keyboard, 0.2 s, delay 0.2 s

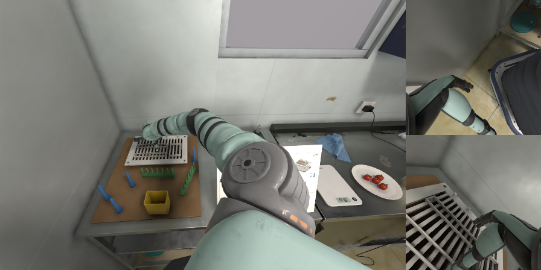R -229 625 631, 0 100 0, -7 0 100, 81, tips 12 -9 104, 18 87 105, 3 87 105. L -211 959 -280, 69 73 5, 73 -68 -10, 81, tips 13 10 103, 18 -89 104, 3 -90 105. Base. Head -59 40. Camera 1496, 2 66 75, 100 -3 0

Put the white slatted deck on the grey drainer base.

R> a1 f9
